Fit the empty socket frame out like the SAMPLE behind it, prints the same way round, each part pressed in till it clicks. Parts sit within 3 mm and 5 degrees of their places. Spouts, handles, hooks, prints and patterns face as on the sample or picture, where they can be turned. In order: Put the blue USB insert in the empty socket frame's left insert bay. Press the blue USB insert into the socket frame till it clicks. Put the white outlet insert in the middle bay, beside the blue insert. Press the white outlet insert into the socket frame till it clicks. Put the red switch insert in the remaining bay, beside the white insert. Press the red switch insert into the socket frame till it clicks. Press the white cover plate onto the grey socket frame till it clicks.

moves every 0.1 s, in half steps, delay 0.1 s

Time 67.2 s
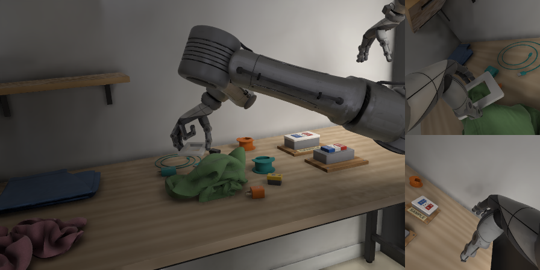C515 R661518565500600500464500593104t509490633i525612635m507613635r489613631e744512528 L497572508497600500598503478072t511495634i526407636m507407635r489454560e509501415

L598498554501526498500t502468497e514490556
L598498552501526498500t502468497e516490557
L601498544501526498500t502468497e519492555
L602498536500526500500t502468497e519492554
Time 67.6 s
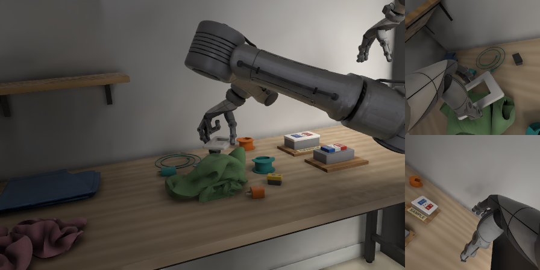C515 R661518565500600500464500593104t509490633i525612635m507613635r489613631e744512528 L518572519498600501592502460072t511495634i526407636m507407635r489454560e512499427

L604498529500526500500t502468497e521492550
L608496524501526498500t502468497e521490548
L609498515501526498500t502468497e522492546
L609498509500526500500t502468497e524492547
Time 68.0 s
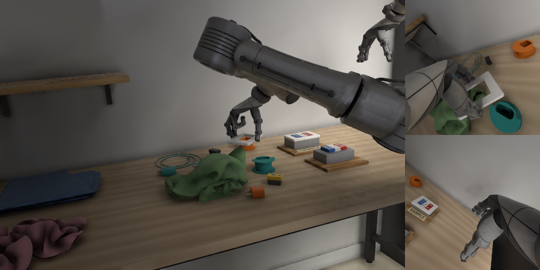C515 R661518565500600500464500593104t509490633i525612635m507613635r489613631e744512528 L538572525498600501583502445072t511495634i526407636m507407635r489454560e515497434

L610498507500526500500t502468497e528492548
L610498507499526497500t502468497e529490549
L610498507499526497500t502468497e533492552
L610498507501526498500t502468497e536492553
